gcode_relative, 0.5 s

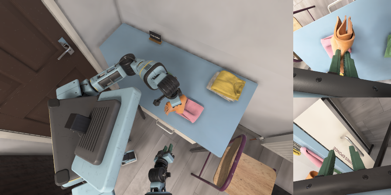R 439 -181 806, 56 51 -65, -78 6 -62, 34. L 558 13 1025, 20 -6 -98, 6 100 -5, 9. Base. Camera 385 -210 1746, 5 39 -92, 93 -36 -10

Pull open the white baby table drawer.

T1 G91 G1 X5.1 Y41.9 Z-38.9 A-5.0 B-13.5 C12.7 S33.6
T2 G91 G1 X0.0 Y0.0 Z0.0 A0.0 B0.0 C0.0 S7.1
